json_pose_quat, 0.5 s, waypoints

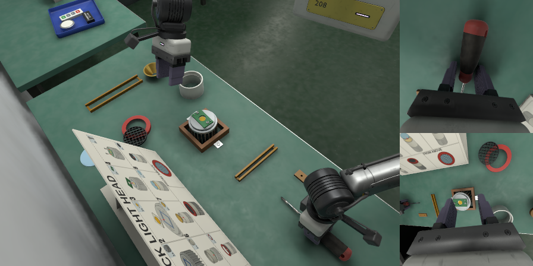R 573 -279 1040, 41 8 -91, -21 -96 -18, 46. L 651 210 838, 6 20 -98, 96 -27 0, 38. Base. Camera 940 120 1537, -43 -37 -82, -57 82 -7
{"right": {"position": [0.573, -0.279, 1.040], "rotation": [0.066, -0.969, 0.123, -0.205], "gripper": 0.046}, "left": {"position": [0.651, 0.210, 0.838], "rotation": [0.062, -0.791, -0.603, -0.082], "gripper": 0.038}, "base": [0.000, 0.000, 0.000]}

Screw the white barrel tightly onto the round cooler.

{"right": {"position": [0.470, -0.320, 0.975], "rotation": [0.018, -0.995, 0.048, -0.080], "gripper": 0.094}, "left": {"position": [0.645, 0.179, 0.915], "rotation": [-0.034, -0.869, -0.483, -0.099]}}
